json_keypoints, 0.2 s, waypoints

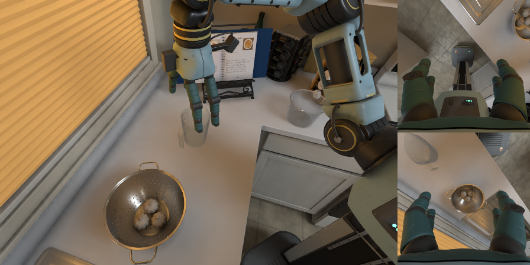R 386 -432 435, 0 0 -100, 0 100 0, 112, tips 19 -66 131, 19 66 131, -19 66 131, -19 -66 131. L 411 -18 453, 0 0 -100, 0 -100 0, 112, tips 19 66 131, 19 -66 131, -19 -66 131, -19 66 131. Camera 532 -136 723, -32 -57 -76, -89 46 3
{"right": {"points": [385.7, -432.5, 555.4, 385.7, -498.2, 435.3, 385.7, -366.5, 435.5], "thumb": [18.6, -65.8, 131.2], "index": [18.6, 65.7, 131.2], "middle": [-18.6, 65.7, 131.2], "ring": [-18.6, -65.7, 131.2]}, "left": {"points": [411.6, -17.8, 572.6, 411.5, -83.6, 452.6, 411.3, 48.1, 452.7], "thumb": [18.6, 66.1, 131.0], "index": [18.6, -66.1, 131.1], "middle": [-18.6, -66.1, 131.0], "ring": [-18.6, 66.1, 131.0]}}

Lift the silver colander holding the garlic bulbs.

{}
